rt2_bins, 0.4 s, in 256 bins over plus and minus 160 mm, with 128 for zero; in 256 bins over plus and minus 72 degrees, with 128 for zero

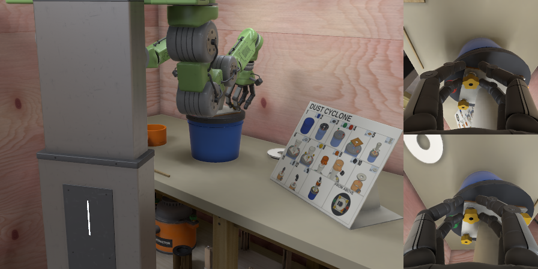R 611 -223 210, 12 17 -98, -84 54 -1, 21, tips 19 -20 145, 18 16 145, -18 23 146, -18 -22 146. L 621 -38 210, -11 -18 -98, 86 -52 0, 20, tips 18 20 145, 18 -16 144, -18 -22 146, -18 23 146. Base. Camera -1178 -579 594, 93 26 -27, 27 -96 0

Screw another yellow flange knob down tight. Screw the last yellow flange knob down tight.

0 139 127 128 128 128 206 166 128 128 128 128 127 128 128 128 128 128 128 128 117 129 128 128 128 202 167 128 128 128 128 129 128 128 128 128 128 129 128 128 128 128
